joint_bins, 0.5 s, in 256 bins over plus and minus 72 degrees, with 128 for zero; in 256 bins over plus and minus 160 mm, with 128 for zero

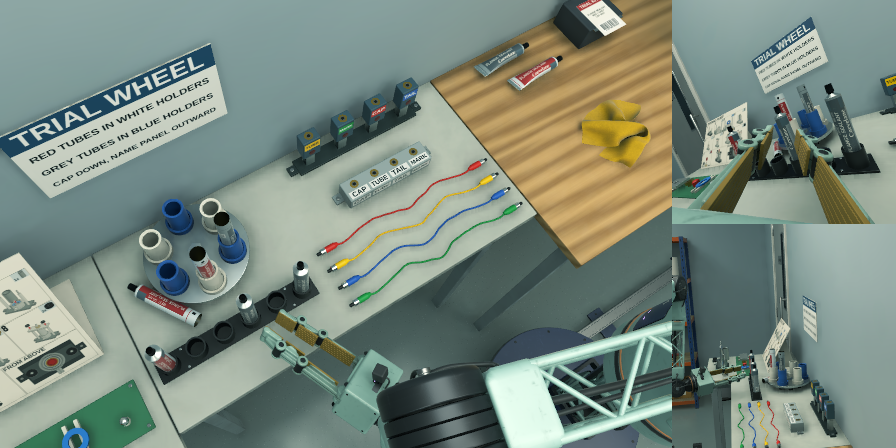R joints -73 78 117 50 -102 42, 504 680 998, 91 41 3, 37 -78 -51, 44. Torso joints 333. Base. Camera 263 751 2099, 31 -24 -92, -53 -85 4

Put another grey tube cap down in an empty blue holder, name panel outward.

134 136 123 116 117 81 64 128 128 128 128
